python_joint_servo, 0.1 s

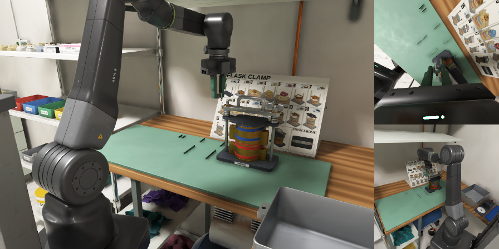R joints 23 31 66 0 82 -61, 525 -269 233, 1 0 -100, 61 -79 0, 19. Torso joints 482. Base. Camera -401 -358 448, 92 20 -33, 20 -98 -2
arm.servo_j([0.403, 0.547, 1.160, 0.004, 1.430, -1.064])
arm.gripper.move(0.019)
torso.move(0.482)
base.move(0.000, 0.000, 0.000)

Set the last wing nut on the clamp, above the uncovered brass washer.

arm.servo_j([0.458, 0.553, 1.108, -0.004, 1.481, -1.019])
arm.gripper.move(0.000)
